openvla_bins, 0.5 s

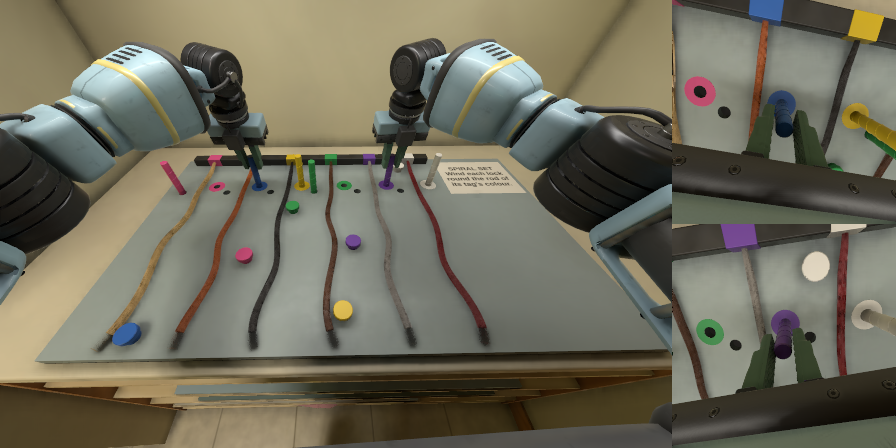R 138 -154 559, -2 57 82, 99 -9 8, 20. L -207 -151 558, 1 52 85, 100 3 -2, 22. Base. Head -3 47. Camera 1194, 0 -68 -73

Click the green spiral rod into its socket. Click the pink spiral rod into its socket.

127 119 119 126 129 127 78 127 118 117 128 128 128 78 128 128 128 128 128
